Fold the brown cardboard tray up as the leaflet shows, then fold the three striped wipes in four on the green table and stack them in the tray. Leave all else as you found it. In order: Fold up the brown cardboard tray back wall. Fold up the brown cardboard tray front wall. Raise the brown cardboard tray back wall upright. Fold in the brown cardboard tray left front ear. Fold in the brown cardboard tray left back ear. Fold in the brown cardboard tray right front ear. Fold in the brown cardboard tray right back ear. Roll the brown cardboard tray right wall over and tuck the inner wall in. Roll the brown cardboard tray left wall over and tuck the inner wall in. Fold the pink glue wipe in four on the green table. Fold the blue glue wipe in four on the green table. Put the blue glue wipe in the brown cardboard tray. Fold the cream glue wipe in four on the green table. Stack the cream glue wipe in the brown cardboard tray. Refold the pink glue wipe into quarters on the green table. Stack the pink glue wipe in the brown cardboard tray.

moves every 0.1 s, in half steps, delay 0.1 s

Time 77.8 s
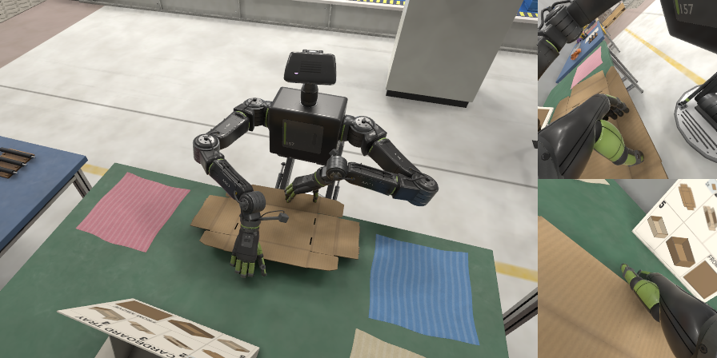C547 R482751392501600507478507403000t565596580i523580605m504584611r487578606l468565594e441698475 L528743455500600500597500474076t515499624i521408626m504407625r488407622l473407608e622713437

hold
Rl501498503
Rl500502503
Rl500503503
Rl500503503
Rl500503503 Li500500499
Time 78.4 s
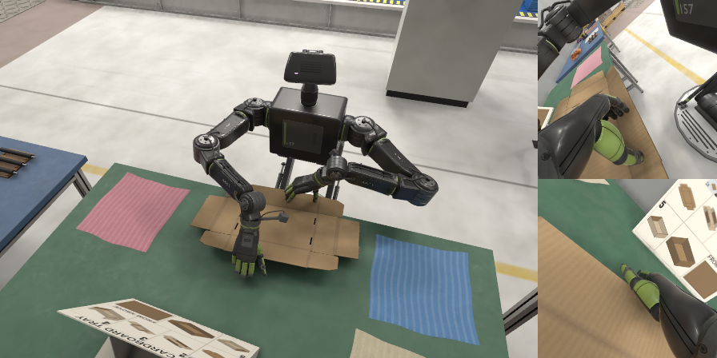C547 R482751392501600507478507403000t565596580i523580605m504584611r487578606l471563600e441698475 L528743455500600500597500474076t515499624i522408626m504407625r488407622l473407608e622713437

Rl500503503
Rl500504503
Rl500504502
Rl500505502
R502494502l499505502 Li500501501
R502488502500502500500
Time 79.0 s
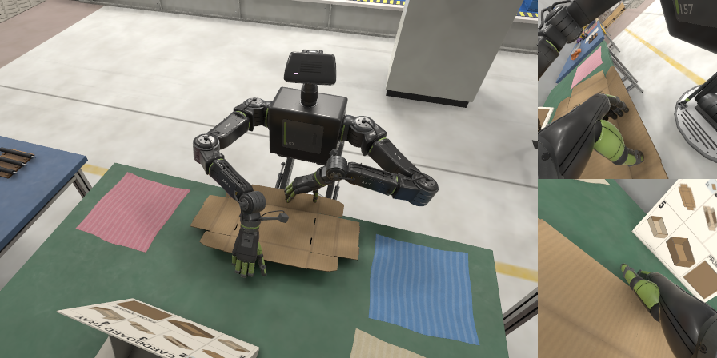C547 R482751392501600507478507403000t565596580i523580605m504584611r487578606l471570604e441698475 L528743455500600500597500474076t515499624i521408625m504407625r488407622l473407608e622713437

R501482504l499504502
R499478506498502498500l500504501
R501478506498502498500l500504501
R500480508l500505501
R503484513500502500500
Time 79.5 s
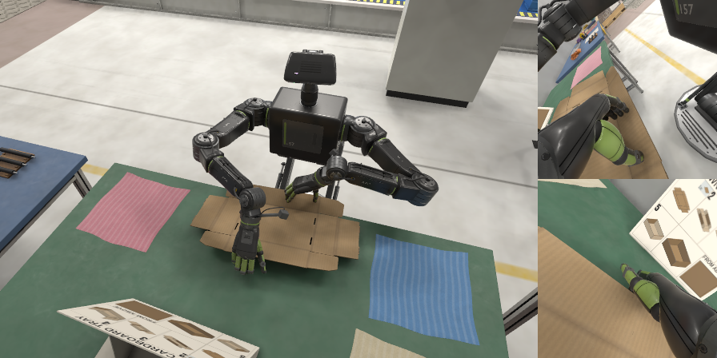C547 R482747393502600507477507403000t565596580i523580605m504584611r487578606l470576607e441696476 L528743455500600500597500474076t515499624i521408625m504407625r488407622l473407608e622713437

R502490517l500504501 Li499500500
R504494519l499504501
R504494521l499504500
R505494524l499505500
R504492521l500505500
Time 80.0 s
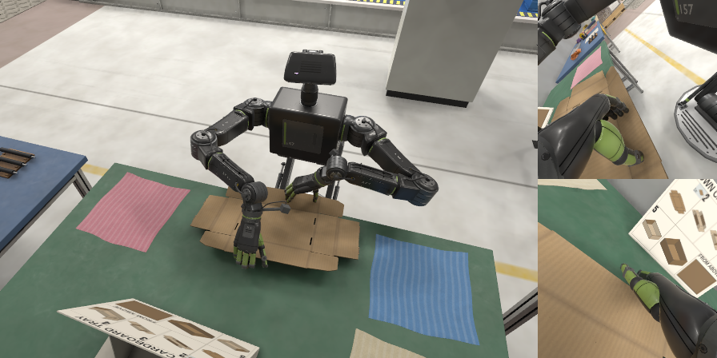C547 R483745397502600507476507403000t565596580i523580605m504584611r487578606l470584608e439695477 L528743455500600500597500474076t515499624i520408625m504407625r488407622l473407608e622713437

R502490517l500504500
R502492511l500505499 Li501500500
R503494507l499506498
Rl499506498
hold
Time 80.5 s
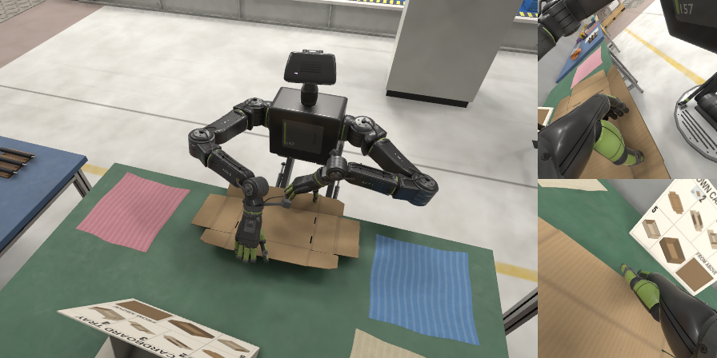C547 R484743400502600507476507403000t565596580i523580605m504584611r487578606l469592607e438694478 L528743455500600500597500474076t515499624i521408625m504407625r488407622l473407608e622713437

hold
R498502502l500501500
R498504502l500501500 L500496502
R498508500l500501500e500496502 L500494502
R498508500l499503499e502498498 L498492500
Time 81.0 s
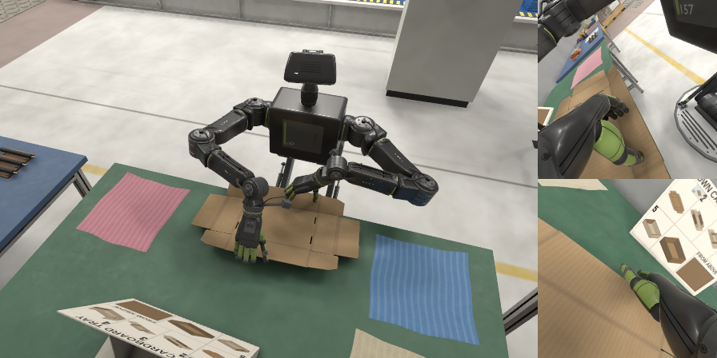C547 R484744400502600507476507403000t565596580i523580605m504584611r487578606l468597606e438694478 L528743455500600500597500474076t515499624i521408625m504407625r488407622l473407608e622713437

R498508500l499503499 L498492500
R498512500l499503499 L498492500
R498510500l500501499 L498492498
R498510500 L498492498
R498510500 L498492498
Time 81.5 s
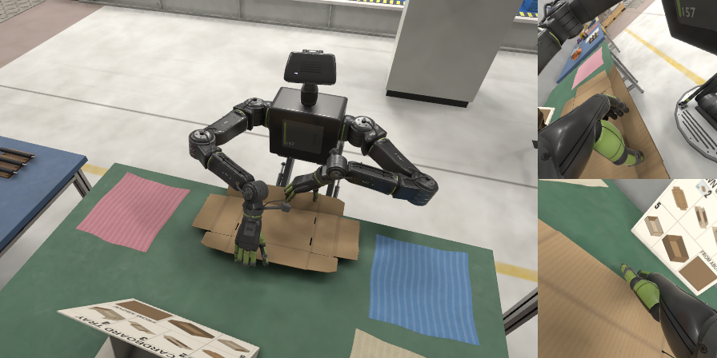C547 R484747399502600507476507403000t565596580i523580605m504584611r487578606l468599605e438695478 L527741454500600500597500474076t515499624i521408625m504407625r488407622l473407608e622712437

R500510500 L498492498
R500510500 L498492498
R500510500 L498494498
R498508500 L498494500
R498504502 L498494500
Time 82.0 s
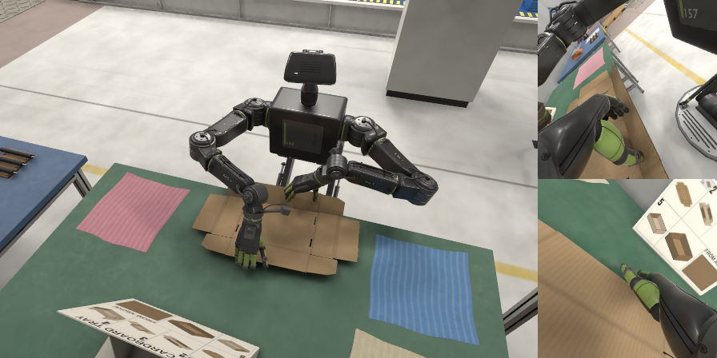C547 R484751399502600507476507403000t565596580i523580605m504584611r487578606l468597606e438697478 L527740453500600500597500474076t515499624i521408625m504407625r488407622l473407608e621711436

hold
R500498502
hold
hold
L498492498
L498486491
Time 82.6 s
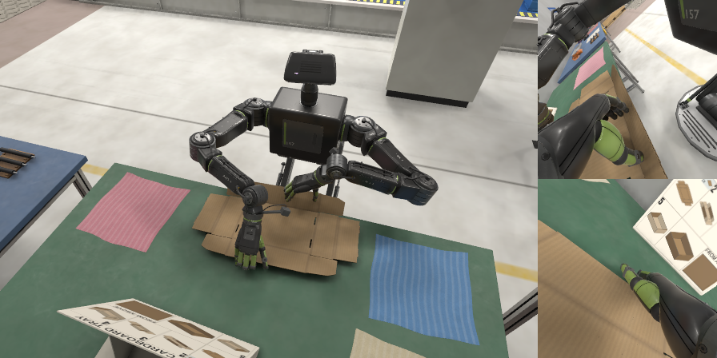C547 R483751399502600507476507403000t565596580i523580605m504584611r487578606l468597606e438697478 L527739453500600500597500474076t515499624i521408625m504407625r488407622l473407608e621711436

L496480483
L494478478
L493484474
L492492470
L491500467
